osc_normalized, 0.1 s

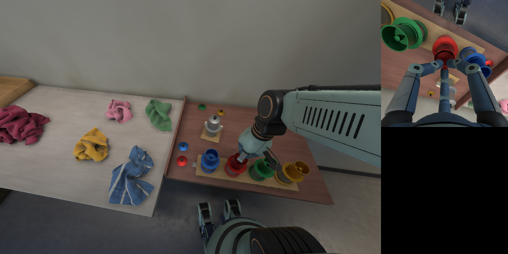R 233 -17 978, 0 -1 -100, 34 94 -1, 7, tips 0 -11 146, 11 6 146, -10 6 146. Base. Camera 51 203 1426, 60 -6 -80, -10 -100 0

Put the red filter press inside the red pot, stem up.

[-0.004, 0.000, -0.039, 0.000, 0.000, 0.000, 1.00, 0.000, 0.000, 0.000, 0.000, 0.000, 0.000, 0.000, 0.000, 0.000, 0.000, 0.000, 0.000]
